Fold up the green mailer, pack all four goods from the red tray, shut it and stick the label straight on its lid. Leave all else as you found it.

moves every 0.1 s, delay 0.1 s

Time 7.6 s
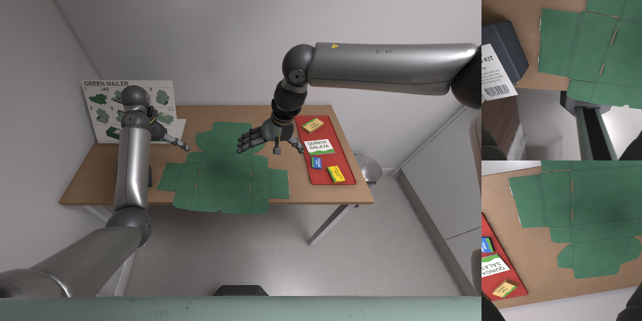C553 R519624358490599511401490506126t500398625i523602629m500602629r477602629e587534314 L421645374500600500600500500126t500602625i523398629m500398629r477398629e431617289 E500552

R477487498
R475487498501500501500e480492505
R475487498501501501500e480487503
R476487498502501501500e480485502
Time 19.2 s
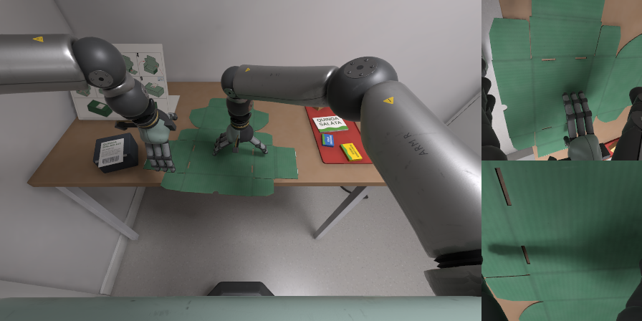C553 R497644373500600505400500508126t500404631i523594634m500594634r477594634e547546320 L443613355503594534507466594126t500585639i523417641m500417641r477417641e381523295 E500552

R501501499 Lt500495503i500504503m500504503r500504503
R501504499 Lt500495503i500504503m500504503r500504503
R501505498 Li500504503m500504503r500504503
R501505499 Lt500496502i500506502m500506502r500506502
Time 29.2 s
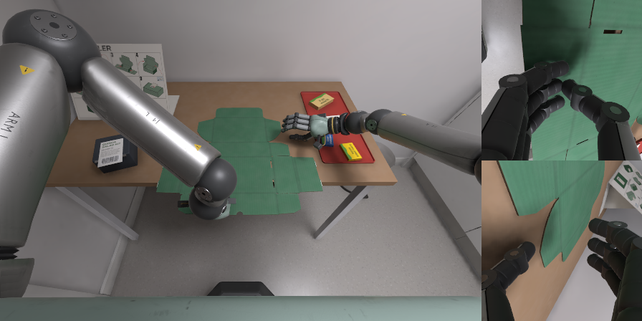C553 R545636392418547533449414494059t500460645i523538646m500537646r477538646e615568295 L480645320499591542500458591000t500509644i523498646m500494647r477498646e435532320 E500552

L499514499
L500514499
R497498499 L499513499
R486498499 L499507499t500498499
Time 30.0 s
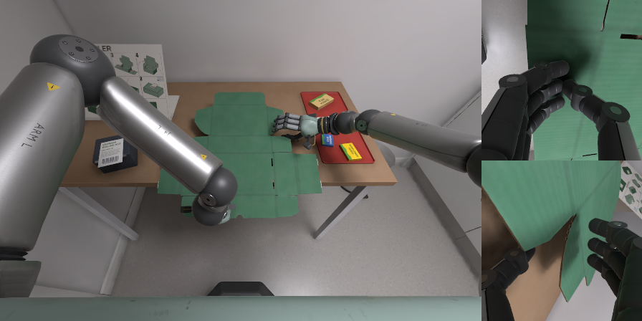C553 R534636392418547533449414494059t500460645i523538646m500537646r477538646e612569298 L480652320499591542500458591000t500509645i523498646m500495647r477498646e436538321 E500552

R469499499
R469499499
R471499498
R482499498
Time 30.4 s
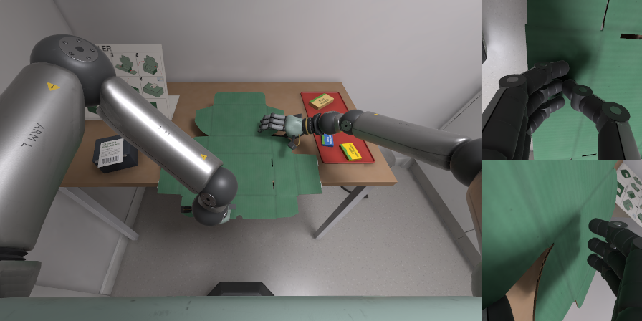C553 R521636392418547533449414494060t500460645i523538646m500537646r477538646e607570301 L480652320499591542500458591000t500509644i523498646m500494647r477498646e436538321 E500552

hold
hold
hold
hold
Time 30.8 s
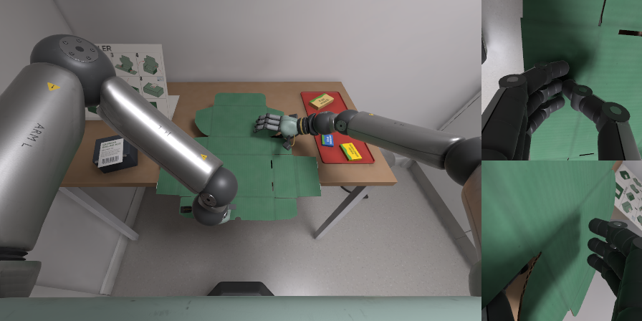C553 R519636392418547533449414494060t500460645i523538646m500537646r477538646e607571301 L480652320499591542500458591000t500509644i523498646m500494647r477498646e436538321 E500552

hold
R500498499
hold
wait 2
L499493499
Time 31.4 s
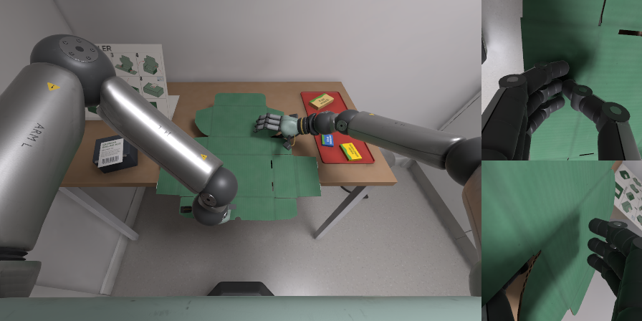C553 R519636392418547533449414494060t500460645i523538646m500537646r477538646e607570301 L480652320499591542500458591000t500509644i523498646m500494647r477498646e436538321 E500552

L500486500
L501481502
L502479505m500503499e495481496
L504477510
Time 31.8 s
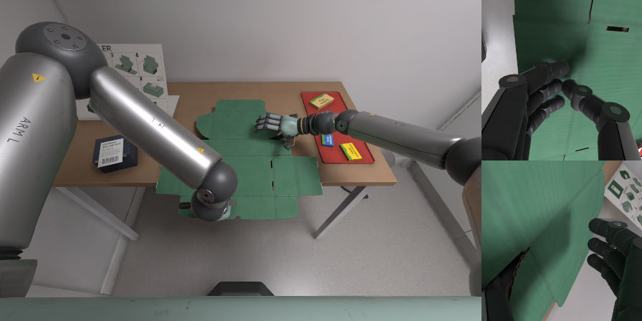C553 R519636392418547533449414494060t500460645i523538646m500537646r477538646e607570301 L481645321499591542500458591000t500509644i523498646m500494647r477498646e434532320 E500552

L507478517501500500500
L508485529507500500500
L509493539514500500500
Rt500501500 L510498544517500500500
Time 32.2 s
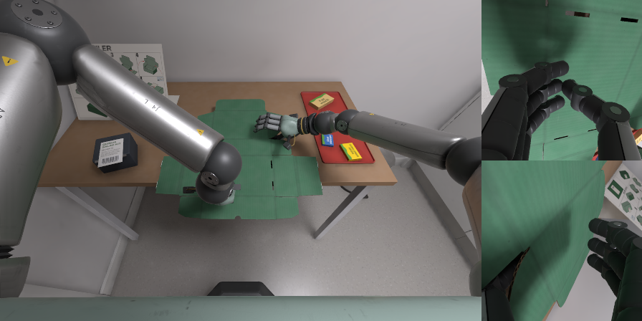C553 R520636392418547533449414494060t500460645i523538646m500537646r477538646e607570301 L485638333499586551500449586000t500509644i523498646m500494647r477498646e435528319 E500552

L510500545517500500500t500497499m500504499e519508502
L508502540516500500500
L506504531513500500500
L503509518508500500500
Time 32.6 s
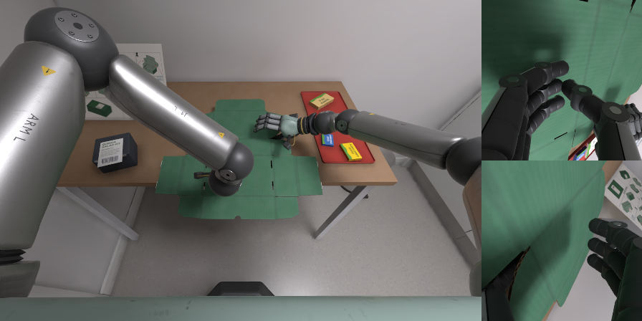C553 R519635392418547533449414494059t500460645i523538646m500537646r477538646e607570301 L489639351499573569500431573000t500509644i523498646m500494647r477498646e443532319 E500552

L500513505
L499515499
L499514499e495518503
L499512500t500498499m500502499e492518503
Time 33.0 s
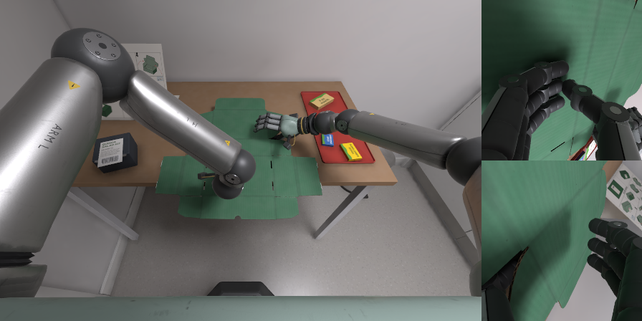C553 R519636392418547533449414494059t500460645i523538646m500537646r477538646e607570301 L489645353499571571500429571000t500509645i523498646m500496646r477498646e444538321 E500552

L499510501e492515502
L499510501e495512501
Lt500497498m500498500
hold
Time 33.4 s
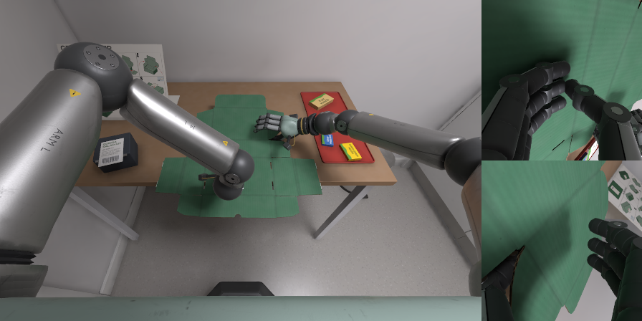C552 R519636392418546533449414494060t500459645i523538646m500537646r477538646e607571302 L489646354499571570500430571000t500512645i523500645m500499646r477500645e441540322 E500552

hold
Rt500502500 L498509501m500496500
L498510500t500497498
Rt500503500 Lm500495501
hold
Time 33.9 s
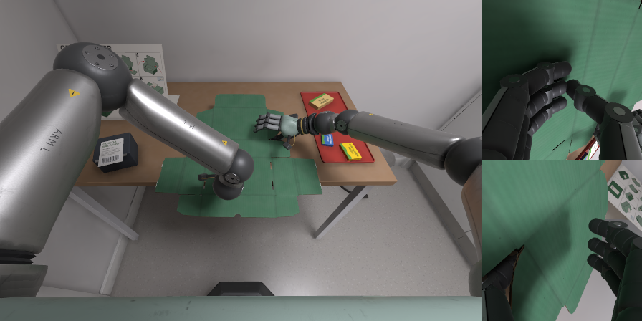C552 R519636392418546533449414494060t500459645i523538646m500537646r477538646e607571302 L489646354499571570500430571000t500513644i523501644m500500645r477501644e441541322 E500552

Lt500497499
Lm500494502
R499498499501499499500t500504500 Lm500493502
R499494497505495496500e499489504 Lt500497499
R499490494509490494500
R498487493511488493500 Lt500498499m500492502
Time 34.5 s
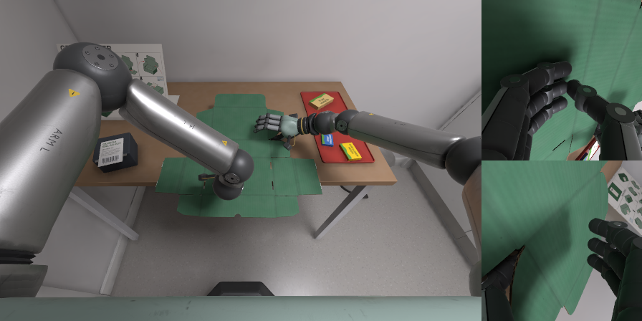C552 R519635391417547531447416487060t500460645i523538646m500537646r477538646e607568303 L489646354499571570500430571000t500513644i523501644m500500644r477501644e441541322 E500552

R499489492512487492500
R500488491512487493500 L498510500
R500489491511487493500
R500490491511487493500t500503500 Lt500498499m500491503
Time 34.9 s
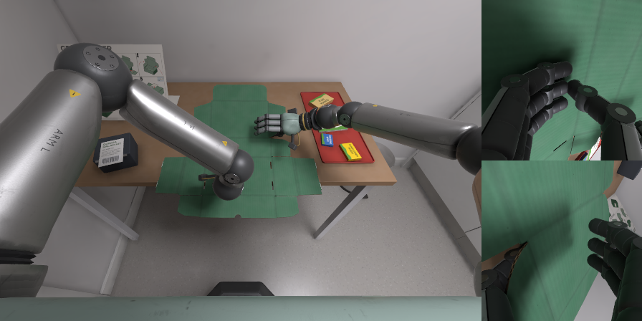C552 R519630387417550524444426462059t500460645i523538646m500537646r477538646e608561303 L489646354499571570500430571000t500514644i523502644m500501644r477502644e441541322 E500552

R500490490511487493500
R501490490512486494500 Lm500490503
R502491490512486495500 Lt500498499
R502491489512486495500 Lm500489503
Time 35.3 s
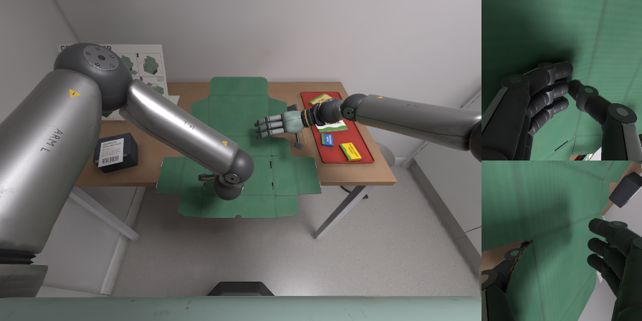C552 R520627383417553517449439440059t500461645i523538646m500537646r477538646e609556303 L489646354499571570500430571000t500515644i523502644m500501644r477503643e441541322 E500552

R502492489512486495500 Lt500498499
R502492488512486495500 Lt500498499
R502493488512486496500 Lt500498499
R503493488512485496500 Lt500498499m500488504
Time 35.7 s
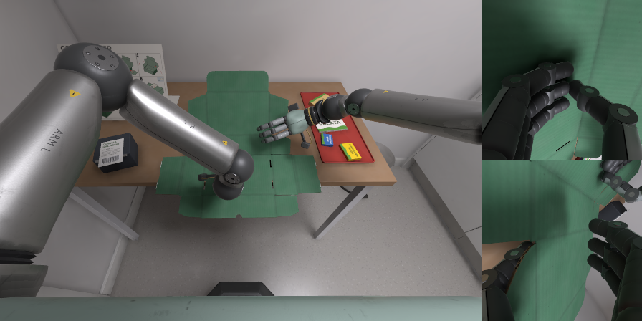C552 R521624378418556510459454421059t500460645i523538646m500537646r477538646e610551303 L489646354499571570500430571000t500516644i523503643m500502643r477504643e441541322 E500552

R503494488512485496500
R502494486513485497500
R502495485512486497500e500484499 Lm500487504
R502496483513486498500
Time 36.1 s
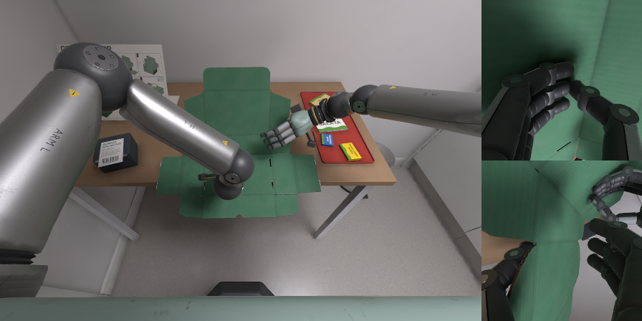C552 R523622372418557504476471407060t500459645i523538646m500537646r477538646e611546301 L489646354499571570500430571000t500516644i523503643m500502643r477504643e441541322 E500552

R502496482514487499500
R502498479515487500500t500505499
R502500477515488499500e512499489
R502503474516491499500e518505483
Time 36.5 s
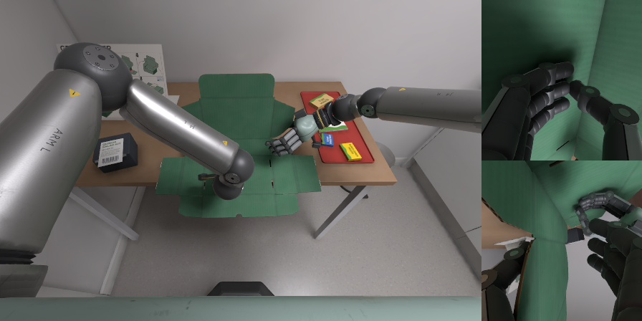C553 R525621364418557501494492401059t500460645i523538646m500537646r477538646e616543297 L489646354499571570500430571000t500516644i523502644m500501643r477502644e441541322 E500552

R502508470517494499500e523507478
R502512469518496499500e523508476
R501515469518497498500e521511476
R500520469517499497500e519516476
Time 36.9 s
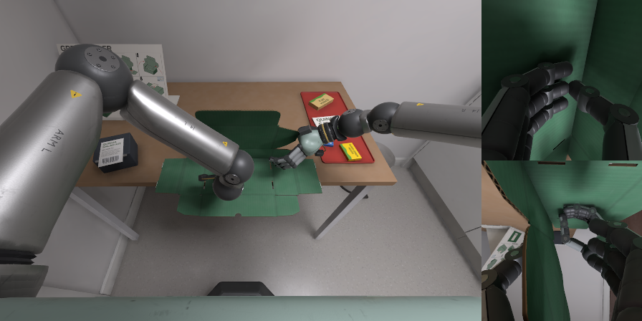C552 R526624352418556509502519402059t500461645i523538646m500537646r477538646e625547287 L489646354499571570500430571000t500516644i523502644m500501643r477502644e441541322 E500552

R500521472515501496500e516515479
R500515481508501497500 Lt500492497i500498501m500492502r500498501
Rt500510500 Lt500479490i500504498m500500499r500504498
R499508494498499499500t500514500 Lt500469481i500510495m500506496r500509495
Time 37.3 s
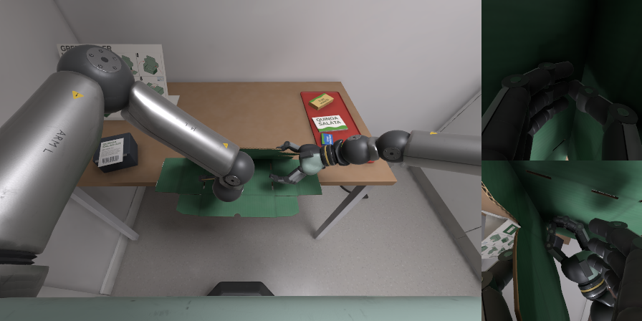C552 R526629345420556521502538408068t500451645i523538646m500537646r477538646e630550281 L489646354499570571500429570000t500514644i523503643m500502642r477503643e442542322 E500552

Rt500517499 Lt500467480i500510494m500508495r500509494
Rt500518499 Li500507496m500509495r500507496
Rt500520499 Lt500469481i500502499r500502499
Rt500521499 Lm500511494
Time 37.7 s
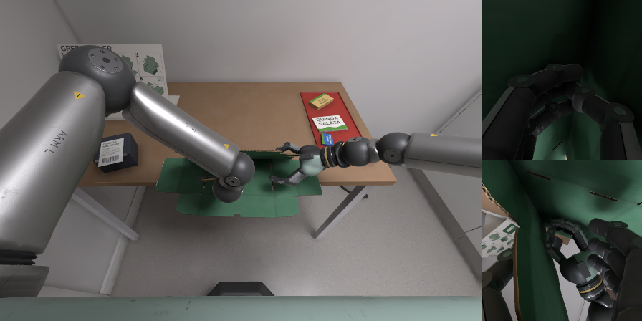C552 R526629345420556521502539408068t500452645i523538646m500537646r477538646e630550281 L489646354499569572500428569000t500510643i523512638m500500644r477512638e442542322 E500552

R499506498495500499500t500523499 Lt500469481m500512494
R499501507489500500500t500523498 L498511500
R499497516483500501500t500523498 L498512499
R499494523480500502500t500520497 Lt500469480m500513493
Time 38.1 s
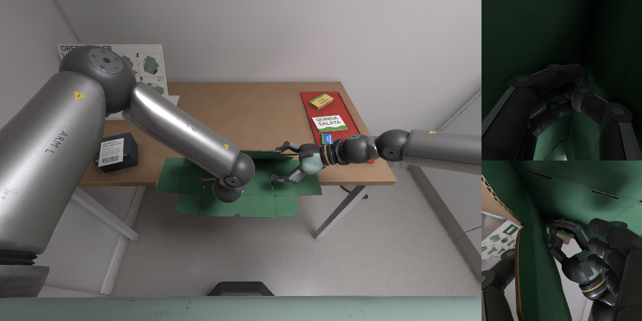C552 R526628348419557517502531405058t500462645i523538646m500537646r477538646e627549285 L489646354499569572500428569000t500510644i523512639m500500644r477512638e442542323 E500552

R499493526479502502500t500513498 Lt500468480
R498494525480505500500t500507498 Lm500513493
R497495525481507499500t500503499
R496497525482507499500t500499500
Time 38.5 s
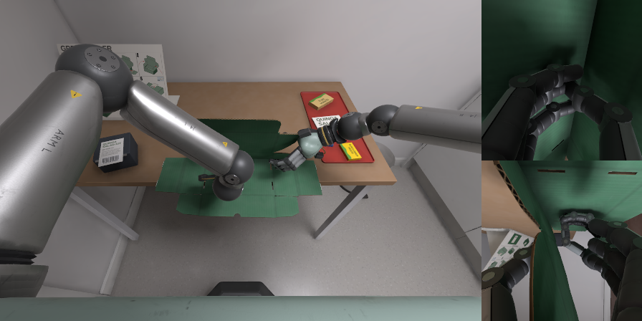C552 R526625357418558505498505400046t500473643i523538646m500537646r477538646e620549293 L489646354499571571500429571000t500510644i523512639m500500644r477512638e441541322 E500552

R495497526482508499500t500496501
R495499523483510500500t500494501
R496501519485511500500t500493501
R497503517487512500500t500492501 Lt500473485i500497502m500510495r500497502
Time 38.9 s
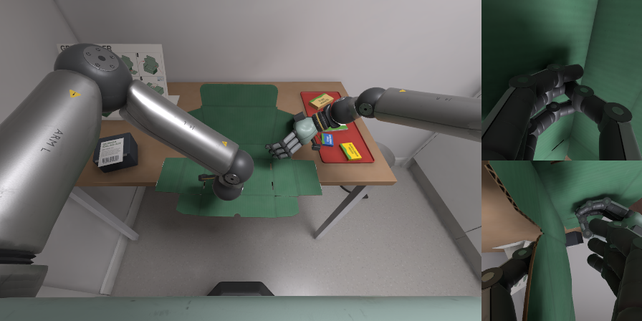C552 R525624367419558500485480403050t500469644i523538646m500537646r477538646e614550300 L489646354499571570500430571000t500510644i523512639m500500645r477512638e441541322 E500552

R496503515488513501500t500492501 Lt500479489i500494503m500506497r500494504
R496504514488514501500 Lt500485492i500492504m500502498r500492504
R496504513488513501500 Lt500491496i500491505m500498500r500491505
R496504514488513501500t500498500 Lt500498499i500490505m500494502r500491505
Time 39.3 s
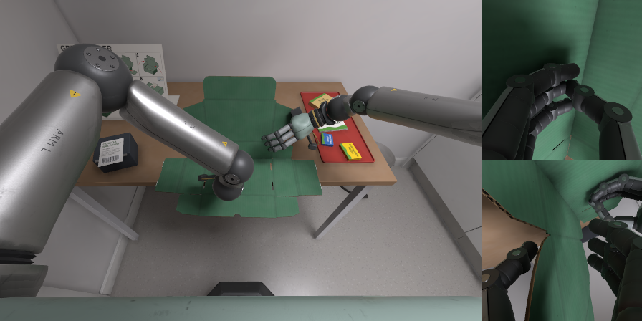C552 R524625374418557505468462413058t500462645i523538646m500537646r477538646e611554302 L489646354499571570500430571000t500512645i523506642m500501644r477506642e441541322 E500552

R498504513489513501500e495504504 Lt500497498i500493503m500492502r500493503
R509503511490511501500e499502500 Lt500497498
R522502508493508501500 Lm500491503
R536503506495506501500 Lt500496498
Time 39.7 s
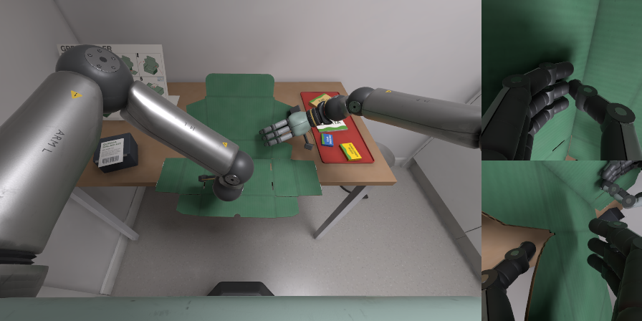C552 R526627379418557510455448427059t500461645i523538646m500537646r477538646e611556301 L489647353499571570500430571000t500515645i523503644m500502643r477503643e441542322 E500552

R544502504496504500500 Lt500496498m500490503
R547502503497504500500
R542501503498503501500 Lt500497498
R524501502498502500500 Lm500489504
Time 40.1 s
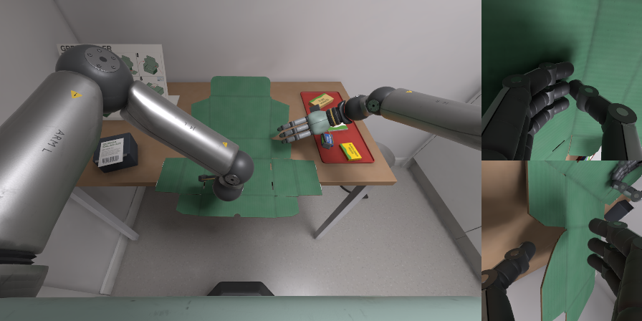C552 R545628381419557512451444433059t500461645i523538646m500537646r477538646e616556297 L489647353499571570500430571000t500516645i523503644m500502642r477503643e441541322 E500552

R507500501
R498499500500500500500
Lt500497499m500488504
R498500496501499499500t500502500i500498500m500498500r500498500 L498508500
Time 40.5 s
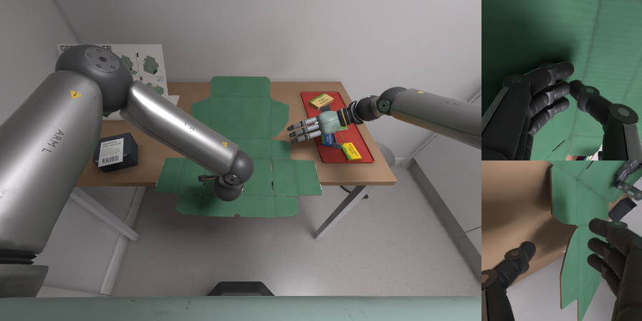C552 R549628381419557513450443434059t500461645i523538646m500537646r477538646e616556297 L489647353499571570500430571000t500516644i523503644m500502642r477503643e441541322 E500552

R495501482504494494500t500505500i500495500m500495500r500495500 L498499500
R493502467507490490500 L498491499t500498499i500494502m500487504r500494502
R491502459508488488500t500505500i500495500m500495500r500495500 L498485498500499499500t500509502i500485504m500478506r500484504
R491502456508488488500t500505499i500498500m500498500r500498500e510481488 L498482497500496498500t500527502i500475503m500469504r500475503
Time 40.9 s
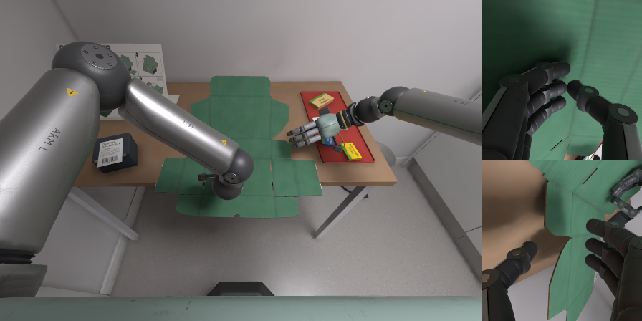C553 R547629371423564509452453426052t500464645i523534646m500533647r477534647e621550291 L489644352499572570500430572004t500515644i523498646m500493645r477498645e440539320 E500552

R491501457509488488500t500515497i500492499m500492499r500492499 L498486499498491496500t500535501i500463501m500463501r500463501
R491503458508488488500t500501500i500499500m500499500r500499500 L498493499495486494500m500471499r500472500
R491504459508488487500t500509498i500494499m500494499r500494499 L498496500493484493500i500478498m500483498r500478498
R490503460508489488500t500495501i500502500m500502500r500502500 L497498500493484493500t500506499e502493499
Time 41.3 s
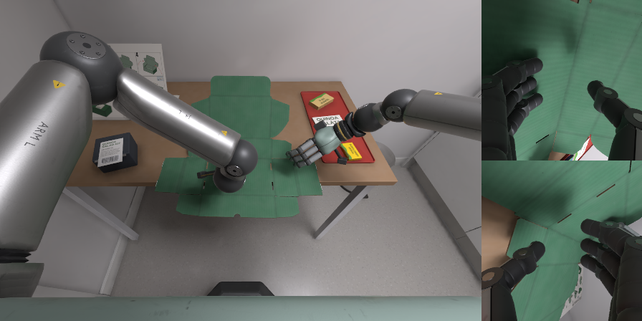C553 R543630353435576505459471413039t500472644i523529646m500529646r477529646e625544286 L488639353494575566484434574070t500546646i523463648m500458648r477463648e439537321 E500552

R490503459508488488500t500496501 L497498500494484493500m500494499r500494499e505487498
R491503458508488488500i500503501m500503501r500503501 L498497499494484493500i500496500
R490503457508488488500 L497497499493484493500t500499500m500499500
R490503459508489488500 L496497500493484493500m500501500e493499500
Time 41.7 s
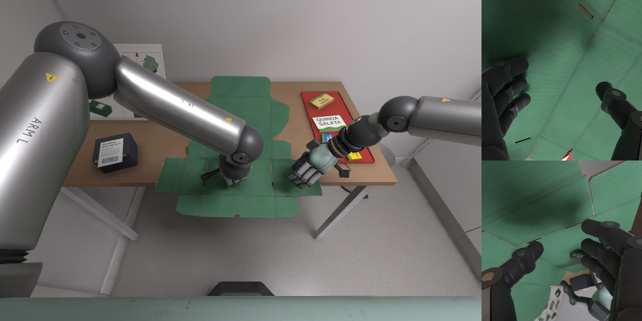C553 R540632335449586506471489405044t500469645i523531646m500530646r477531646e627541282 L487639353487582555460445573079t500549645i523455647m500452647r477455647e439534320 E500552

R490503459508488487500 L496498500494484492500m500502500e499490498
R490503460508488488500 L497497500494484493500e499490498
R488505463509489488500 L497496500494484493500t500499500
R486507469509492488500e476490527 L497497500494484493500m500501500
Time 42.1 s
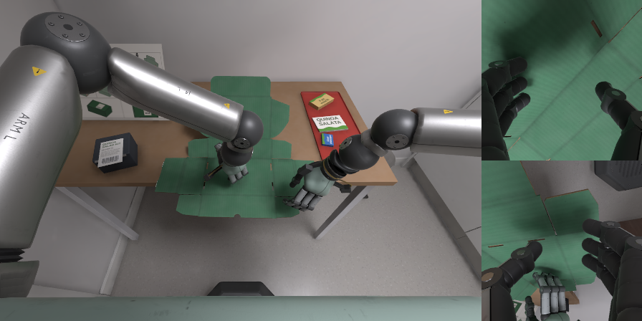C553 R536634318464593510488506401045t500468645i523531647m500531647r477531647e624538286 L486638353484589543437457565077t500548645i523455647m500453647r477455647e438531320 E500552

R482511480511497488500 L496498501493485493500
R478514488513500488500 L495497501493485493500
R478515492513502489500 L496497500494485493500
R477515494514502489500e421506551 L496497500494485493500
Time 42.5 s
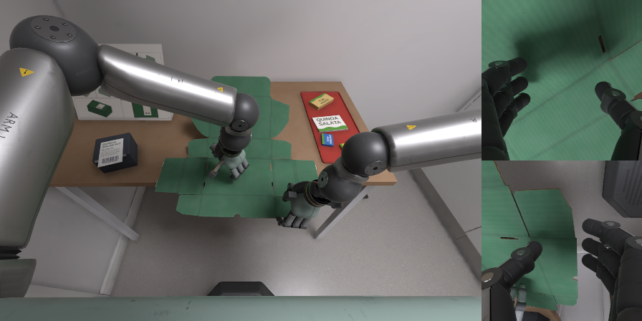C553 R529640311480595524495524403045t500468645i523531647m500531647r477531647e604535305 L485637353485594531420470552076t500548645i523455647m500454647r477455647e433533320 E500552

R478514495513502490500e410509544 L497497499495486494500
R479513495512502491500 L497497499495487494500
R480511498512502492500 L497497499495487494500e493498499
R480509503510502493500e413501507 L496497500494486494500e495493498
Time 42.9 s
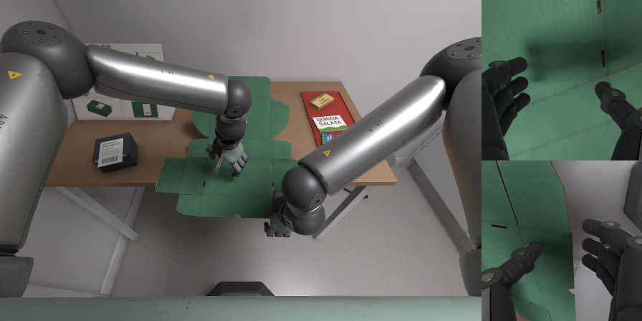C553 R521646309495591542497542409045t500468645i523531647m500531647r477531647e564539320 L484636353489597520408482536076t500548645i523455647m500454647r477455647e429533320 E500552

R482506510508502495500e435490498 L497497500494485494500e493497499
R487501519504501497500e474486496 L498497500494485493500
R492499520e505489499 L498499500494485493500
R497498512 L498504500494486494500
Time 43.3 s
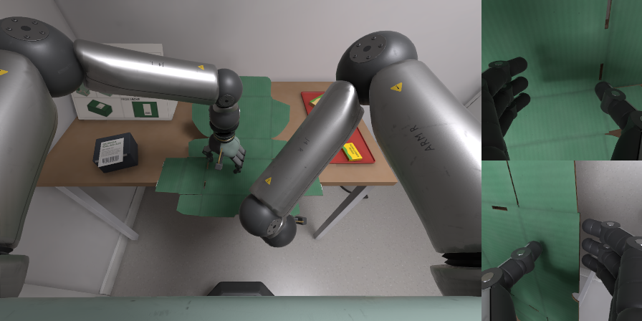C553 R515648316501586551498551414045t500468645i523531647m500531647r477531647e549535320 L483635353495599509401494515076t500548645i523455647m500454647r477455647e425533319 E500552

L498512499496489495500
L499521499
L500525499
L500521499500500500500
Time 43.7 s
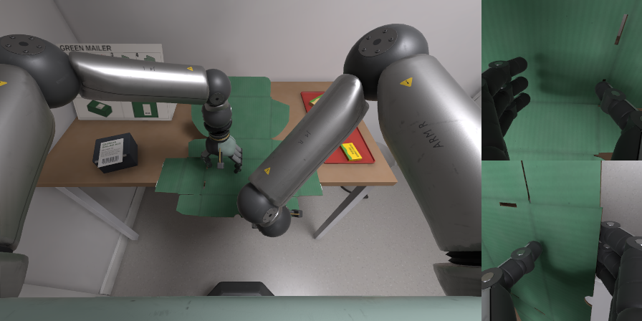C553 R514648318501587550498550413045t500468645i523531647m500531647r477531647e549535319 L482642353500600504400500503076t500548645i523455647m500454647r477455647e423540320 E500552

L500515499
L500511499
L499512499
Lt500499500
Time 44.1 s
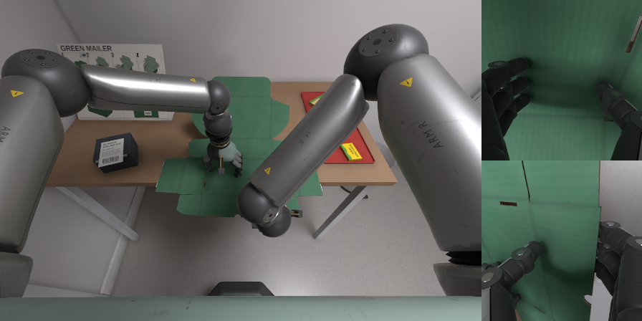C552 R514648318501586550498550414045t500468645i523531647m500531647r477531647e549535320 L483646354501600503400501503076t500548645i523456646m500454646r477455647e423543321 E500552

hold
hold
Li500498502
Lt500498501i500497502m500501501
